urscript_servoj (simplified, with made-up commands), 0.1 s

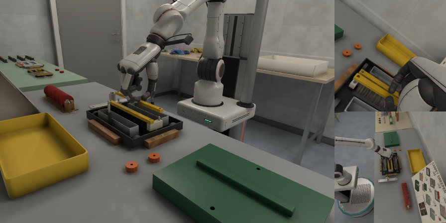R joints -13 -4 119 -26 34 18, 590 111 904, 1 1 -100, 100 -2 0, 0, tips 24 52 155, 26 81 156, 9 62 96, -14 58 85, -30 58 77. Torso joints 361. Camera 1016 686 1145, -65 -67 -35, -73 68 4
servoj([-0.2267, -0.0617, 2.0799, -0.4520, 0.5859, 0.3212])
rq_move(255)
set_thumb([0.024, 0.052, 0.155])
set_index([0.026, 0.081, 0.156])
set_middle([0.009, 0.062, 0.096])
set_ring([-0.014, 0.058, 0.085])
set_little([-0.030, 0.058, 0.077])
set_torso([0.361])

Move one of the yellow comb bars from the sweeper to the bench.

servoj([-0.2260, -0.0824, 2.0288, -0.4384, 0.6705, 0.2545])
set_thumb([0.026, 0.062, 0.150])
set_index([0.027, 0.072, 0.152])
set_middle([0.009, 0.062, 0.092])
set_ring([-0.014, 0.059, 0.082])
set_little([-0.030, 0.058, 0.074])
